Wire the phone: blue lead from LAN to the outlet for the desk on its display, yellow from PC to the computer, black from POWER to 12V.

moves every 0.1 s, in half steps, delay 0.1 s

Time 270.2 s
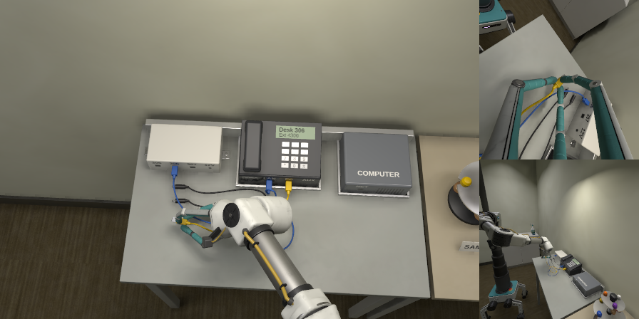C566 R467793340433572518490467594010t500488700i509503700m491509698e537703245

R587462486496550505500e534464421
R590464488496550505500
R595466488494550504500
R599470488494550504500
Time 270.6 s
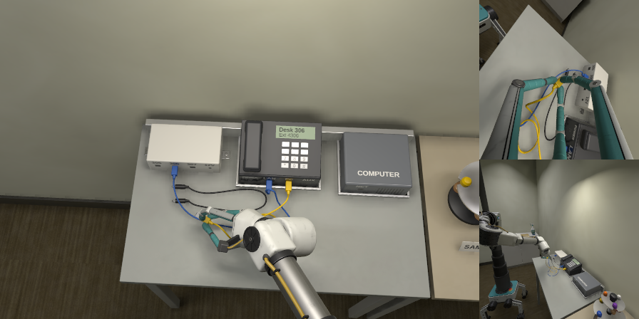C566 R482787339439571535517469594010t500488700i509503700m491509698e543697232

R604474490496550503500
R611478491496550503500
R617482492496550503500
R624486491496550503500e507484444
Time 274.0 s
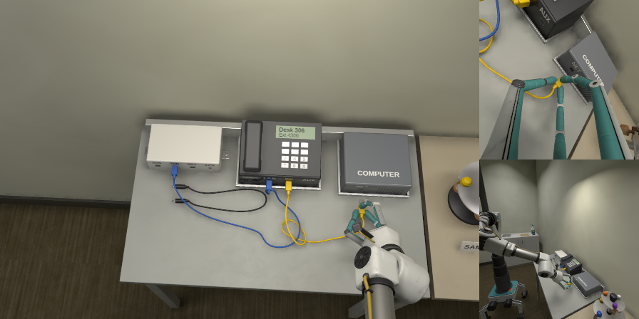C566 R576800349494570571593478530010t500488700i509504700m491509698e544701226

R497496516508498497500
hold
hold
hold
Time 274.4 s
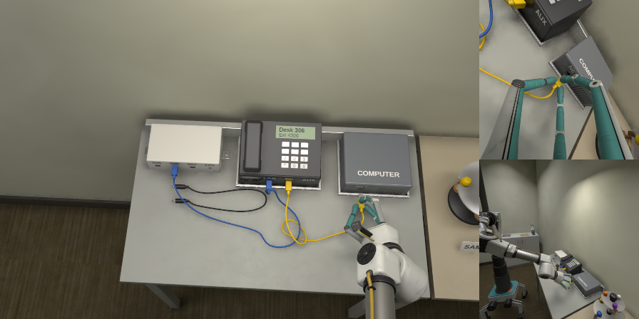C566 R576800352494567574592476530010t500488700i509504700m491509698e543704227

hold
R496496500
R496496505502500501500
R496496509
R497496512
R497496512
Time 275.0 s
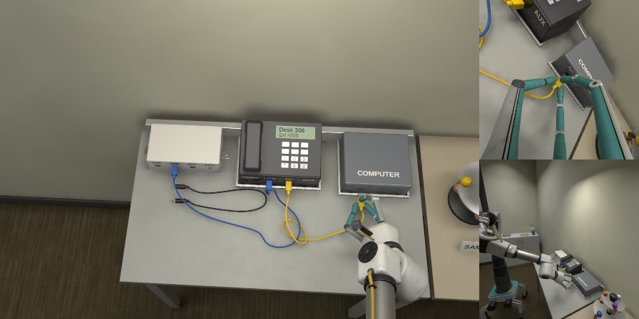C566 R576800353493566575592476530010t500488700i509504700m491509698e543705228

R497496510
R497494510
R495494511
R495494511
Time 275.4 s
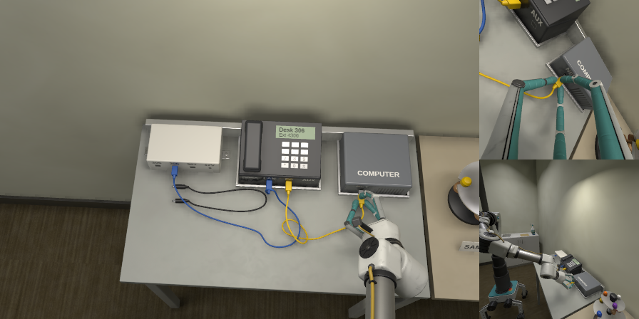C566 R577800355493566575592476530010t500488700i509504700m491509698e542706230

R497494512
R497494512
R496494513
R497494512
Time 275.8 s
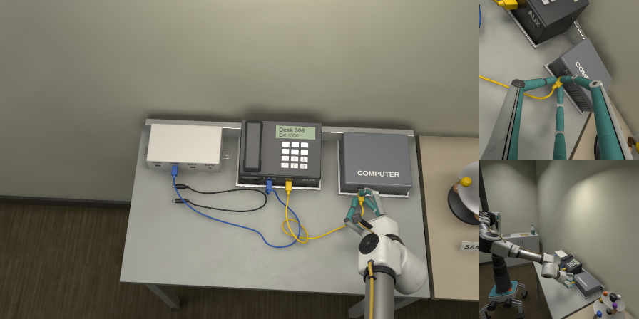C566 R577800357493566575592476530010t500488700i509503700m490509698e541707232

R496494509
hold
hold
Rt500493499i505503500m492505500
Rt500495498i508504500m494504499
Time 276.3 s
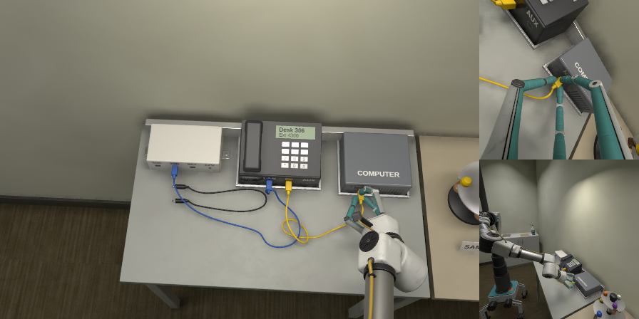C566 R577800358493566575592476530010t500487700i508503700m490508698e541707233

Rt500495498i508504500m494504499
Rt500492500i502501500m494503500
Rt500494501i499501500m497501501
Ri498501501
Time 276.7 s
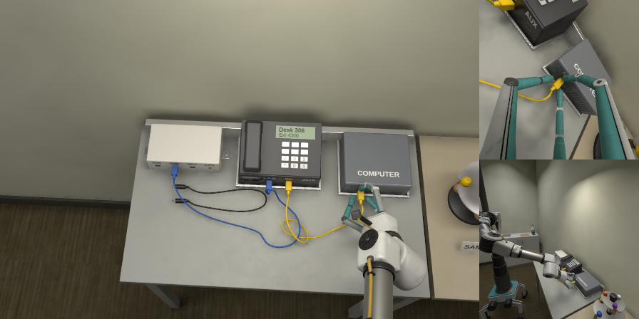C566 R577800359493566575592476530027t500478699i515507700m482512698e541707233

Rt500500501i498500500m500499501
Rt500501501
Rt500501500i500500499m500499501
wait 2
R494498490508500493500
R493500483513502486500
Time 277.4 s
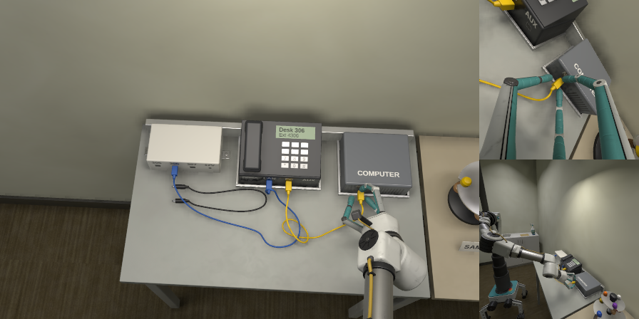C566 R577800359493566575592476530027t500477699i513507699m481512700e541707233

R492502476518502482500
R491502473520504481500
R490502475520504481500
R492500480517504484500
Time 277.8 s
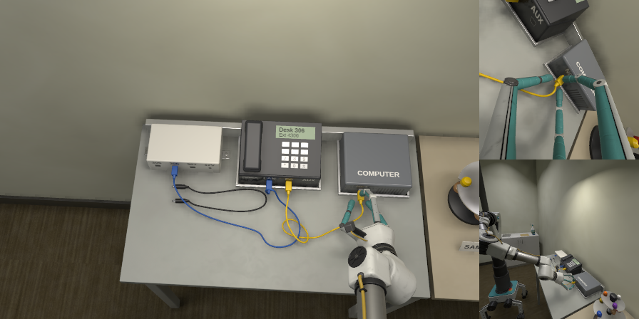C566 R577801356500559581590464526027t500477699i513507699m481512700e542708227

R491498487511502490500
hold
hold
R492492498501500498500
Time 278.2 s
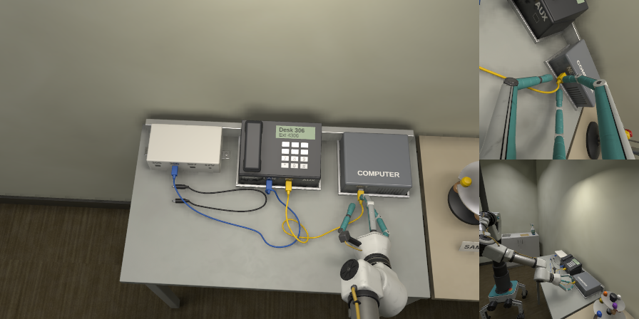C566 R577801354504553585588458522027t500477699i513507699m481512700e543709223

hold
hold
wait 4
R493490501
hold
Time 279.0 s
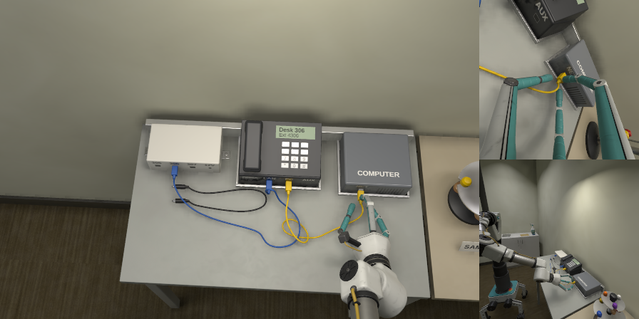C566 R577801354505553585588458522027t500477699i513507699m481512700e543709223

hold
R491492500
hold
hold
hold
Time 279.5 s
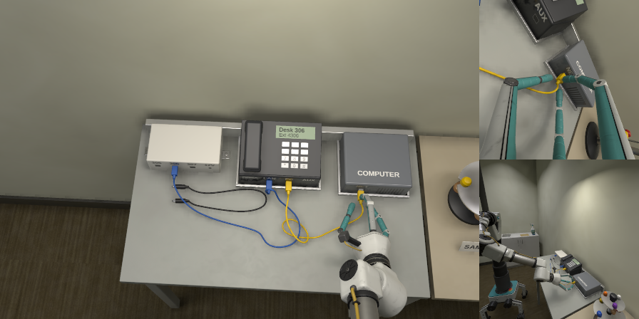C566 R577801354505553585588457522027t500477699i513507699m481512700e543708223

Rt500506501m506496501
hold
Rt500507501m507495501
Rt500509499m509495499
Rt500510499
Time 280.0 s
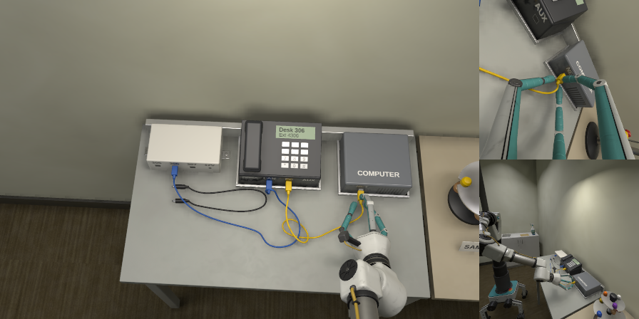C566 R576801354505553585588457522018t500484701i513507699m487508701e543708223

Rm505497499
Rt500506499m504497499
Rt500507498m506495498
Rt500509498m509493497
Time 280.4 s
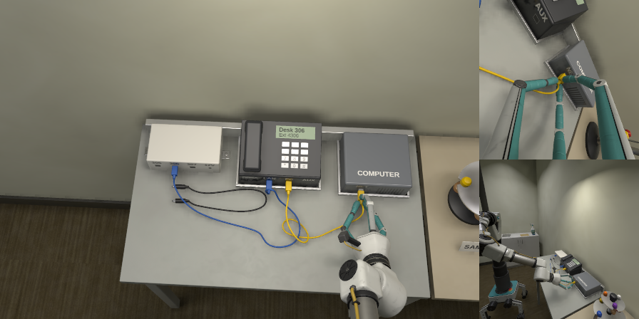C566 R576801354505553585588458522009t500491700i513507699m492506700e543708223

Rt500510497m510491496
Rt500511497m510489495
Rt500511496m511487494
hold
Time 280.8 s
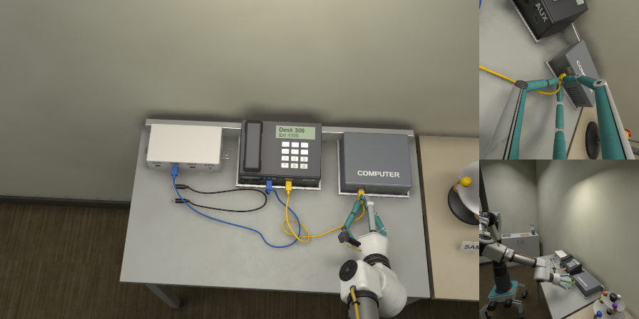C566 R576801354505553585588458522008t500493700i513507699m493506701e543708223

hold
R492492503t500500499m503495498
R492492507t500500498m504492497
R493494510t500501498m506490496
R491494514t500505498m508489496
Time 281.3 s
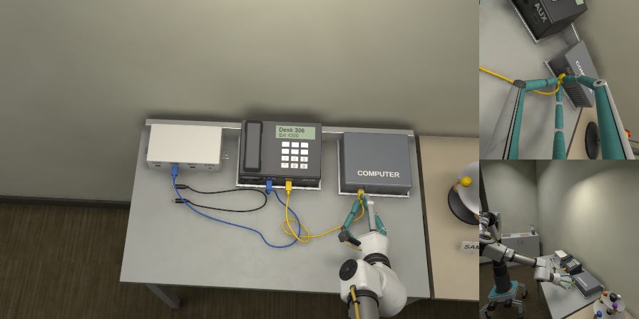C566 R577801354505553585588458522010t500490700i513507699m492504700e543708223

R492494516t500509498m510490496
R491492518t500514497m513491495
R491492520
R489490523
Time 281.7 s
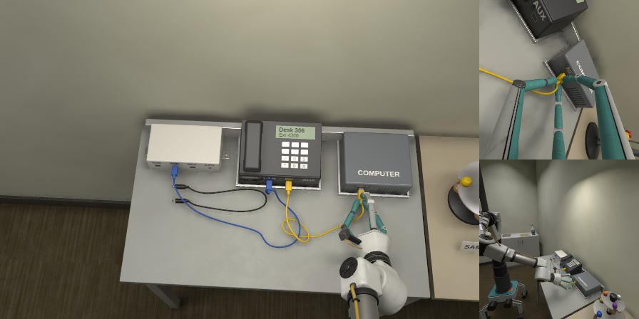C566 R577801355505554584588458522009t500491700i513507699m492503700e543709224

R490490522t500505499m505499500
Rt500507498m507498499
Rt500509497m509497498
Rt500511497m512496497
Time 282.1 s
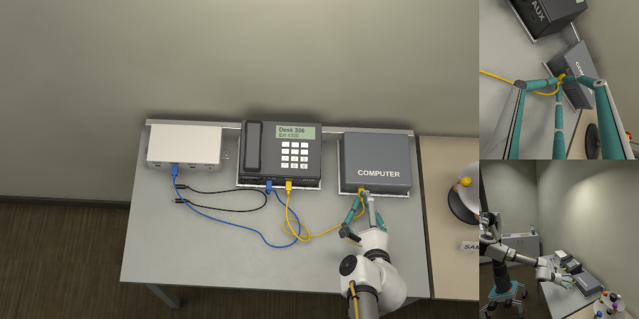C566 R577801356505554584588458522009t500492700i513507699m492505700e542709226

Rt500512496m515494495
Rt500513495m517493494
R489490513t500492500m495502499
R489490510t500484499i505503500m489506498
R487492505t500479500i508505501m483509499
R489496495m486510500
R490496489t500497500i504502500m494504500
